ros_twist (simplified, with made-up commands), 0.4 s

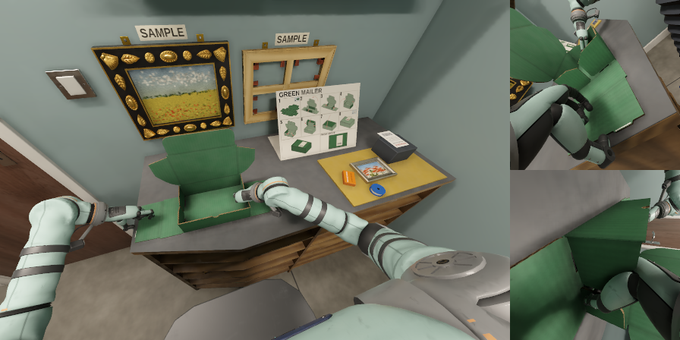R 469 -107 18, 66 -15 -74, 12 99 -9, 0, tips 9 32 104, 19 42 104, 4 42 104. L 462 247 8, 3 -14 -99, -21 97 -14, 28, tips 13 -11 90, 13 -67 91, 5 -36 62. Base. Head -18 44. Camera 105 -23 565, 64 -22 -74, -31 -95 2

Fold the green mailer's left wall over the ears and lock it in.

right_twist: {linear: {x: -0.001, y: 0.000, z: 0.001}, angular: {x: 0.00, y: 0.00, z: 0.00}}
right_gripper: {position: 0.000}
right_thumb: {thumb_x: 0.000, thumb_y: 0.000, thumb_z: 0.000}
right_index: {index_x: 0.000, index_y: 0.000, index_z: 0.000}
right_middle: {middle_x: 0.000, middle_y: 0.000, middle_z: 0.000}
left_twist: {linear: {x: -0.001, y: -0.016, z: -0.020}, angular: {x: 0.00, y: 0.00, z: 0.00}}
left_gripper: {position: 0.028}
left_thumb: {thumb_x: 0.000, thumb_y: 0.000, thumb_z: 0.000}
left_index: {index_x: 0.000, index_y: 0.000, index_z: 0.000}
left_middle: {middle_x: 0.000, middle_y: 0.000, middle_z: 0.000}
cmd_vel: {linear: {x: 0.000, y: 0.000}, angular: {z: 0.000}}
head: {pan: 0.00, tilt: 0.00}
